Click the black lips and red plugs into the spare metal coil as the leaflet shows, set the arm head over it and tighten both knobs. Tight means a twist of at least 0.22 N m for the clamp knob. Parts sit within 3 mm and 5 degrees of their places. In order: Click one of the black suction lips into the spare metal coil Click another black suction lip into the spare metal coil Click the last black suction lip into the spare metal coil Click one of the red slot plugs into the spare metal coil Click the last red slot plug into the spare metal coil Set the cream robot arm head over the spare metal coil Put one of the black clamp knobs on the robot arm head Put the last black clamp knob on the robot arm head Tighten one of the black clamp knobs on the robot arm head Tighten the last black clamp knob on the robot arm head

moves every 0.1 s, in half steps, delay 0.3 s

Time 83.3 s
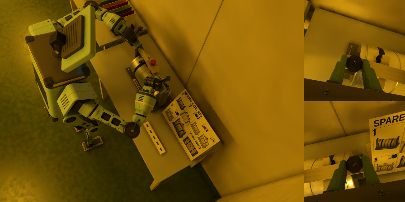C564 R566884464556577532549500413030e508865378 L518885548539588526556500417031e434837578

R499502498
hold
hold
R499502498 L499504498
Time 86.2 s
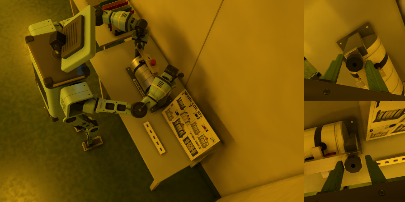C564 R565888463500600500550500413044e518852405 L517887548500600500600500493046e443839566

L500500500500440500500
hold
hold
hold
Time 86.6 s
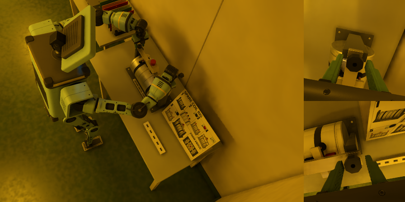C564 R565888463500600500550500413044e518852405 L517887548500600500585500553046e443839566

R499500502
R497500505498500501460e502492501 L500500500500500500460
R499500504498500501460 L500500500500500500460
R500500500500500500460 L501500502500500500463
R500500500502500499469
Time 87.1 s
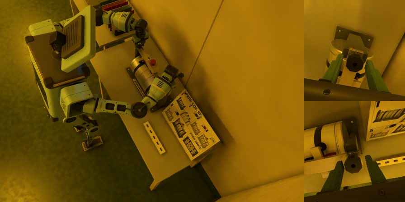C564 R565888464500600500550500413042e518852405 L517887548500600500583500556038e443839566

R500500500500508500500 L498500501500508500500
R500500500500544500500e501488496 L498500501500542500500
R500500500502582499500 L498500501501580502500
R500500500500600500500 L500500500500598500500
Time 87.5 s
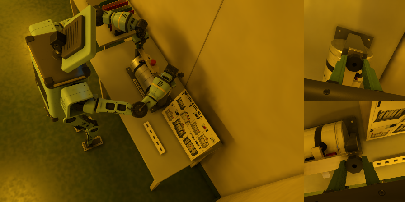C564 R565888464500600500547500412030e518851405 L518887548500600500584500554031e443839567

R500500500500602500500 L500500500500600500500
R500500500502604499500 L500500500501602502500
R500500500502604499500e498504501 L500500500500600500500
R500500500502604499500 L500500500500600500500
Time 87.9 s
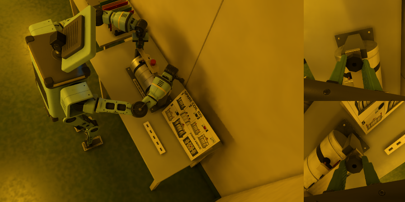C564 R565888464500600500490500401030e518851405 L517887548500600500600500500031e443839567

R500500500502602499500 L500500500501600502500
R500500500502602499500 L500500500500600500500
R500500500502604499500e501496496 L500500500500600500500
R500500500500604500500 L500500500500600500500
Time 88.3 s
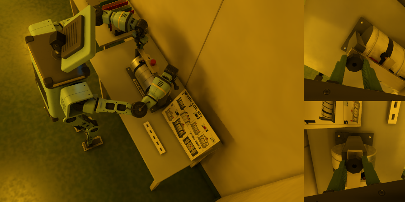C564 R565888464500600500416500445030e518853406 L517887548500600500565500424031e443838566

R500500500499604498500e501500498 L500500500500602500500
R500500500499602498500 L500500500500600500500
R500500500500604500500e501500498 L500500500500600500500
R500500500500604500500e501494496 L500500500500602500500
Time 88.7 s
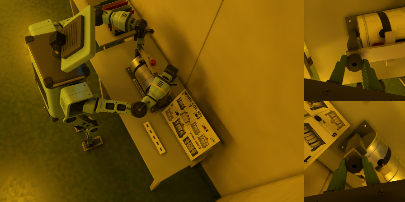C564 R565888464500600500402500521030e518853406 L517887548500600500494500400031e443838566

R500500500499604498500 L499500498500602500500
R500500500499606498500 L499500498500602500500
R500500500500604500500e499504502 L499500498500602500500
R500500500500604500500e501492496 L499500498500602500500
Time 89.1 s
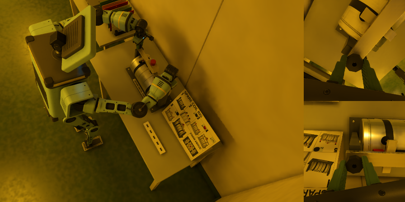C564 R565888464500600500445500584030e518853406 L517887548500600500427500432031e443838567

R500500500499604498500 L499500498500600500500
R500500500500604500500 L499500498500600500500
R500500500500604500500e499506502 L499500498500600500500
R500500500499604498500e499492498 L499500498500602500500
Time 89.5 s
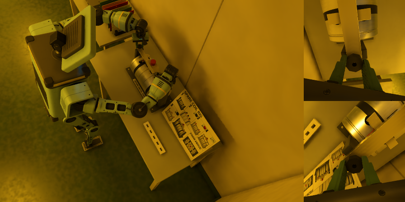C564 R565888464500600500521500598030e518853406 L517887548500600500400500502031e443838567

R500500500500604500500 L499500498500602500500
R500500500500604500500e500502500 L499500498500600500500
R500500500500602500500 L499500498500600500500
R500500500500604500500 L498500499500602500500
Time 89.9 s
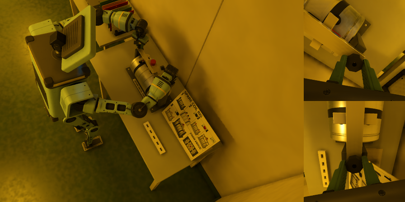C564 R565888464500600500585500553030e517853406 L518887548500600500430500571031e443837566

R500500500500596500500 L498500499500594500500
R500500500500560500500 L498500499500558500500
R500500500500522500500
hold
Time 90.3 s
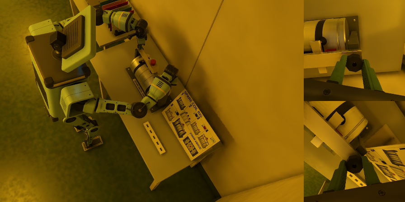C564 R565888464500600500598500481030e517855407 L518887548500600500496500600031e443837567

L498500499500500500500
hold
R500500500500500500514 L498500499500500500515
hold
L500500500500498500500
R500500500 L501500502
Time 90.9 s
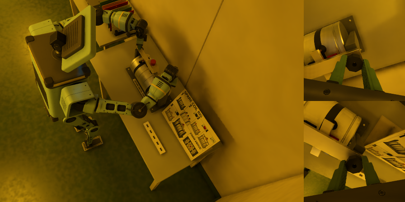C564 R565888464500600500596500471030e517855407 L518887548500600500506500600031e443837567

R500500500500494500500 L500500500500492500500
R500500500500456500500 L500500500500456500500
R500500500500418500500e502486493 L500500500500418500500
R500500500500400500500 L500500500500400500500
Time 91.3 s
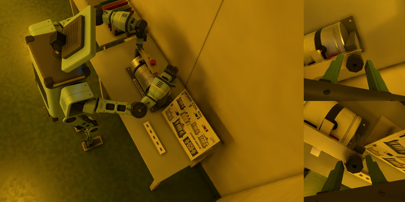C564 R565889464500600500596500472044e517855407 L517887548500600500505500600046e443837567

R499500498500398500500 L500500500500398500500
R500500500500396500500 L500502500500396500500
R500500500500396500500 L500500500500396500500
R500500500500396500500e501488496 L500500500500396500500
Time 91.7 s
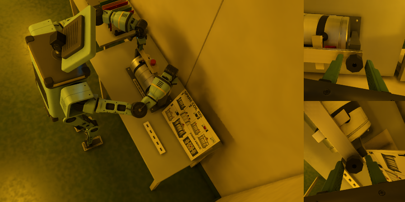C564 R565889464500600500595500532044e518853406 L517887548500600500447500585046e443838566

R500500500500398500500 L500500500500398500500
R502500499500396500500 L500500500500396500500
R500502500500396500500 L500502500500396500500
R500500500500398500500 L500500500500398500500
